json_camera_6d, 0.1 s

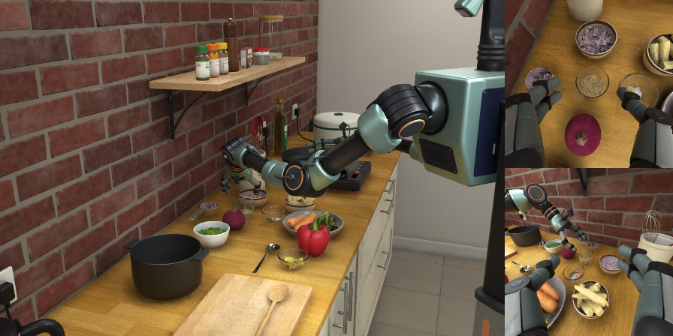R 222 -59 1851, -98 21 -6, -12 -32 94, 86, tips 0 -52 145, 12 51 147, -12 51 147. L -37 77 1804, 6 57 82, 98 11 -15, 83, tips 0 51 146, 12 -49 147, -12 -49 147. Camera 1615, -2 -96 -29
{"right": {"position": [0.222, -0.059, 1.851], "rotation": [-0.182, -0.925, -0.334, -0.124, -0.315, 0.941], "gripper": 0.086, "thumb": [0.000, -0.052, 0.145], "index": [0.012, 0.051, 0.147], "middle": [-0.012, 0.051, 0.147]}, "left": {"position": [-0.037, 0.077, 1.804], "rotation": [0.180, -0.814, 0.552, 0.982, 0.114, -0.153], "gripper": 0.083, "thumb": [0.000, 0.051, 0.146], "index": [0.012, -0.049, 0.147], "middle": [-0.012, -0.049, 0.147]}}

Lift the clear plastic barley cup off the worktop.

{"right": {"position": [0.213, -0.059, 1.850], "rotation": [-0.156, -0.941, -0.299, -0.086, -0.289, 0.954], "gripper": 0.086, "thumb": [0.000, -0.052, 0.145], "index": [0.012, 0.051, 0.147], "middle": [-0.012, 0.051, 0.147]}, "left": {"position": [-0.037, 0.077, 1.804], "rotation": [0.181, -0.814, 0.552, 0.982, 0.114, -0.153], "gripper": 0.083, "thumb": [0.000, 0.051, 0.146], "index": [0.012, -0.050, 0.147], "middle": [-0.012, -0.050, 0.147]}}
